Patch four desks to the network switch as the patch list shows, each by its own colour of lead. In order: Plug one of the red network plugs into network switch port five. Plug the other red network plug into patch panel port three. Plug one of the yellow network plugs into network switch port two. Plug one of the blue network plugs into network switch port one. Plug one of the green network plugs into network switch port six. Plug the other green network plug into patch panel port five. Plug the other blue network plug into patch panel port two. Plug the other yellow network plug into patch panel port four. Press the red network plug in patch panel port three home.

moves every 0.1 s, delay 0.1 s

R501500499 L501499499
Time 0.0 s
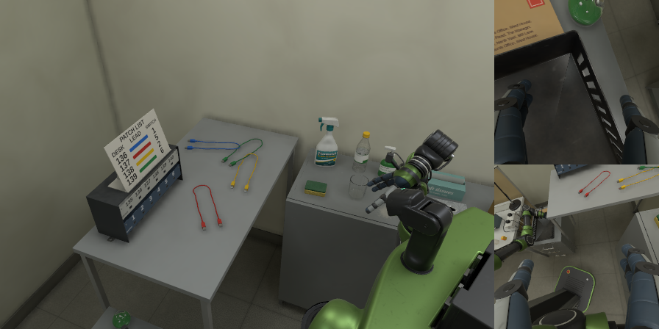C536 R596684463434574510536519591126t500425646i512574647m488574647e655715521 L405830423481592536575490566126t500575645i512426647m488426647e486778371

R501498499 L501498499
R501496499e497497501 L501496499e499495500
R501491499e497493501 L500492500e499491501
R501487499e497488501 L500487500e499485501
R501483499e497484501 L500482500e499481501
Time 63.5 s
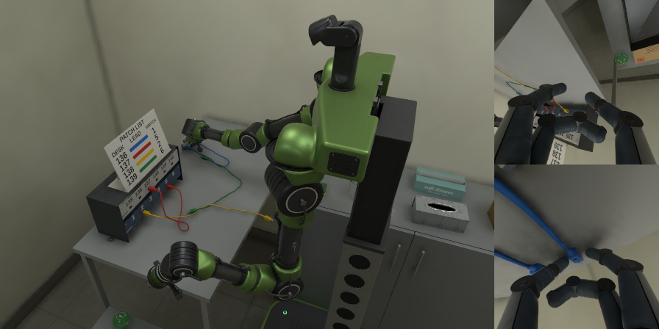C536 R428764652453577543419482445001t500480645i512518646m488478597e511701572 L438739437488579560416524451005t500521646i512477646m488522597e529738429

Rt500519496i500481491
Ri500482490
Ri500481490
hold
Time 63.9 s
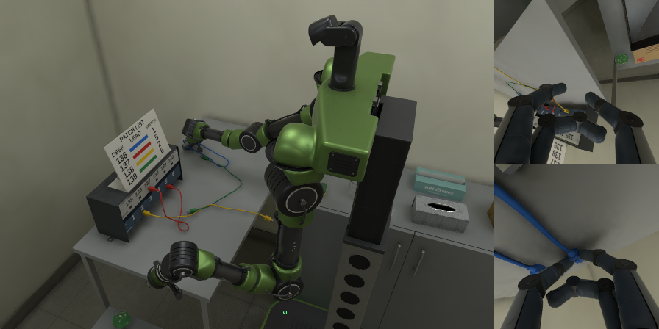C536 R428765652453577543419481445000t500487646i512511643m488478597e511701572 L438739437488579560416524451005t500521646i512477646m488522597e529738429

hold
hold
Rt500520491i500482490
Rt500521490
hold
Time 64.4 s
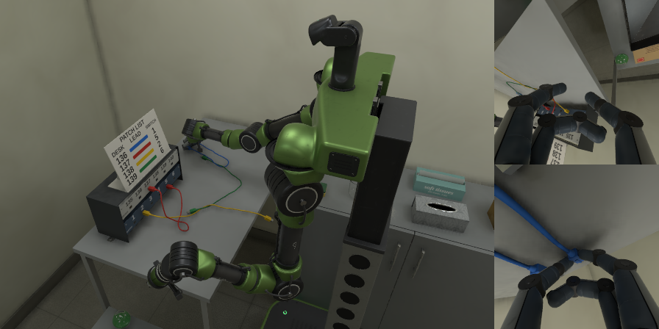C536 R428765652453577543419481445000t500488646i512511643m488478597e511701572 L438739437488579560416524451005t500521646i512477646m488522597e529738429

Rt500518491i500479489
hold
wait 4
R506484498499501500500
R511468495497502501500
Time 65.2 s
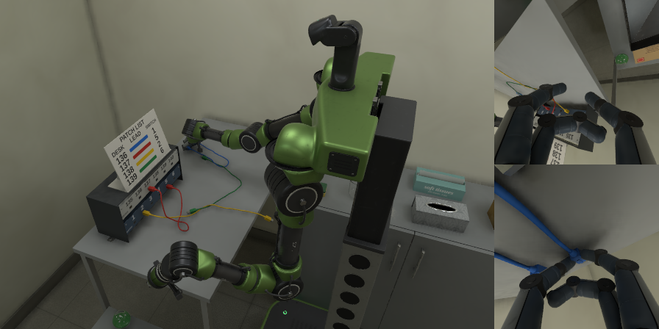C536 R428765652453577543419481445000t500490645i512513643m488478597e511701572 L438739437488579560416524451005t500521646i512477646m488522597e529738429

R517452490496501501500
R522446483495497501500
R527448472496488501500
R531454463498481500500
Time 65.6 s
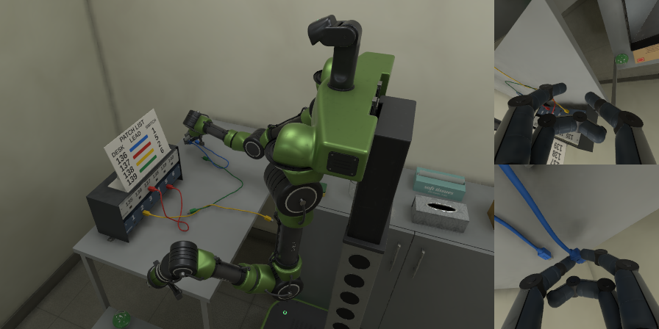C536 R432752649453579540419479446000t500490645i512513643m488478597e517708569 L438739437488579560416524451005t500521646i512477646m488522597e529738429

R532465454499476500500
R531474447500475500500
R529484442500475500500
R527491439500476500500
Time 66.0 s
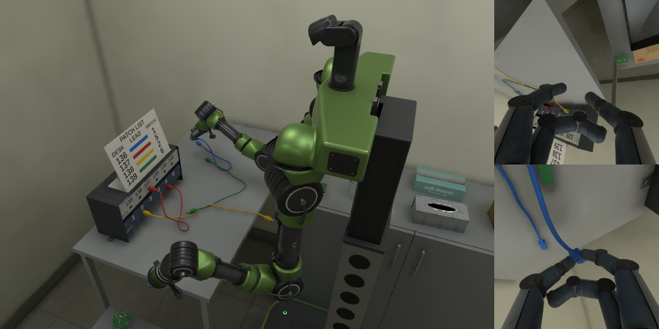C536 R442739635445579526434477429000t500490645i512513643m488478597e529720562 L438739437488579560416524451005t500521646i512477646m488522597e529738429

R524496437500478500500
R522499436500480500500
R517502434500483500500
R512505434500485500500
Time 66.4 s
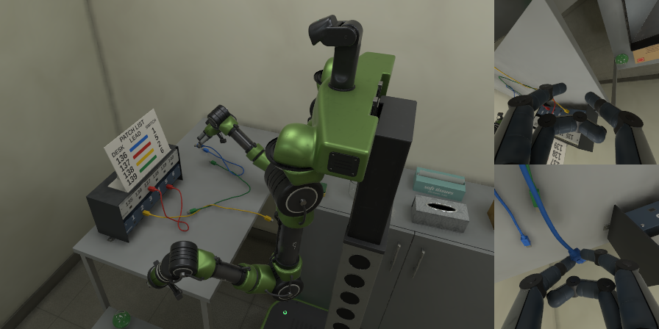C536 R450737614440579511454477414000t500490645i512513643m488478597e540729552 L438739437488579560416524451005t500521646i512477646m488522597e529738429

R507507433499487500500
R505508433499489500500
R503509433499490500500
R502510434500491500500
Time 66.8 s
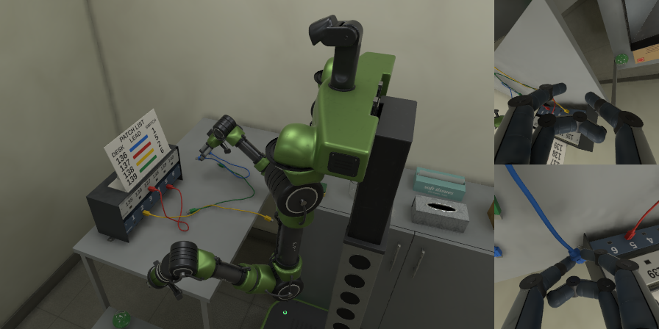C536 R452739591439579502468477408000t500490645i512513643m488478597e549734543 L438739437488579560416524451005t500521646i512477646m488522597e529738429

R499511434500493500500
R496511434499494500500
R493512434499495500500
R491512435499496500500
